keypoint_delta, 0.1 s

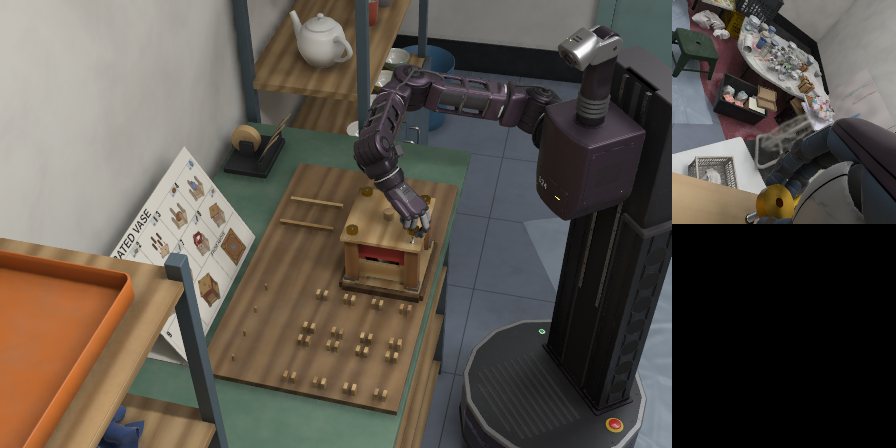R 117 1253 1374, 1 100 0, 77 -1 -64, 19, tips 12 23 104, 20 54 105, 5 55 105, -8 36 47, -18 35 42. Base. Camera 1468, -3 67 74, 100 4 0

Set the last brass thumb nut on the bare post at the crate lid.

R501511500508501491485501509t501513496i499493497m500493497r499499500l500500500 B500500500
